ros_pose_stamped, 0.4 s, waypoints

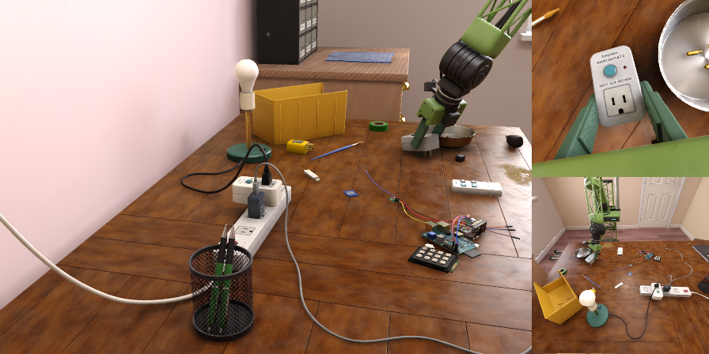R 953 -5 30, 30 -30 -90, -70 -71 0, 54. Base. Camera 1014 1362 453, 24 -90 -37, -97 -26 -2
pose: {position: {x: 0.9530, y: -0.0046, z: 0.0297}, orientation: {x: 0.903, y: -0.369, z: 0.202, w: 0.084}}
gripper: {position: 0.0536}
base: {forward: 0.0000, left: 0.0000, turn_left: 0.000}

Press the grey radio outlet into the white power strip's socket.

pose: {position: {x: 0.9529, y: -0.0045, z: 0.0357}, orientation: {x: 0.903, y: -0.369, z: 0.203, w: 0.084}}
gripper: {position: 0.0435}
